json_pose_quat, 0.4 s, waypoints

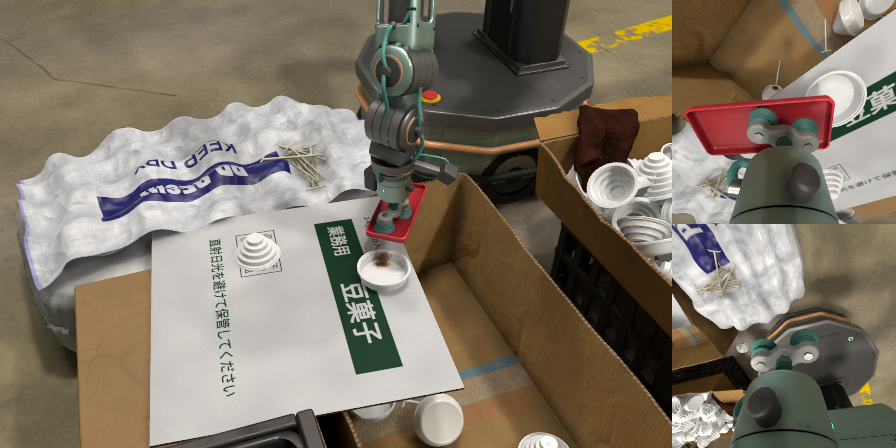R 383 63 523, 0 0 -100, 0 -100 0, 40. L 404 578 288, -3 0 -100, 82 58 -2, 0. Camera 706 1392 997, -19 -75 -63, -96 27 -3
{"right": {"position": [0.383, 0.063, 0.523], "rotation": [0.000, 1.000, 0.001, 0.001], "gripper": 0.040}, "left": {"position": [0.404, 0.578, 0.288], "rotation": [0.012, -0.461, -0.887, 0.006], "gripper": 0.000}}

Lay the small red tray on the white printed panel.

{"right": {"position": [0.383, 0.062, 0.523]}, "left": {"position": [0.495, 0.560, 0.273], "rotation": [0.014, -0.497, -0.868, 0.006]}}
